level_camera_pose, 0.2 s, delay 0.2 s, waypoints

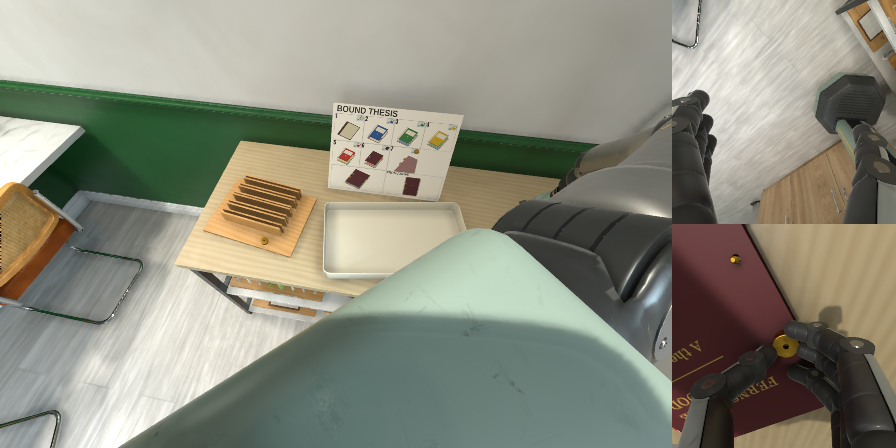R 635 723 438, 0 100 1, -4 -1 100, 17, tips 0 -16 144, 23 10 145, 0 19 147, -23 9 144. L -669 421 -86, 0 100 0, 85 0 52, 126, tips 0 76 145, 23 -74 147, 0 -74 147, -23 -74 147. Base. Head -32 58. Camera 1553, 0 85 52, 100 0 0
R659681360500600501496499600017t500500500i500500500m500500500r500500500 L333605229500600500585500552126t500500500i500500500m500500500r500500500 B500500500 E500500

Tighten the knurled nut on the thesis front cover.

R658681359500600501570500571001t500512494i500498499m500485495 E501500
